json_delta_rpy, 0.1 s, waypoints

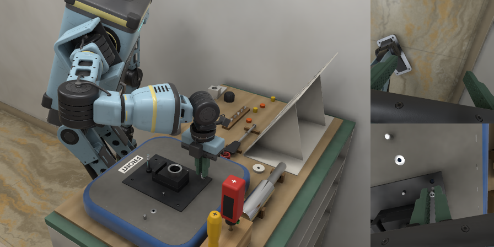R 404 -514 945, 0 0 -100, 86 -51 0, 9. L -24 279 340, -4 9 -100, 50 87 6, 110. Base. Camera 417 -1365 1648, -6 84 -54, 100 7 0

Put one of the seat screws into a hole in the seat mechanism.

{"right": {"position": {"x": 5.1, "y": 4.7, "z": -2.5}, "rotation": {"roll": 0.7, "pitch": 3.0, "yaw": 0.0}, "grip": 0.00}, "left": {"position": {"x": 0.0, "y": 0.1, "z": 0.0}, "rotation": {"roll": 0.1, "pitch": -0.6, "yaw": -0.3}}}
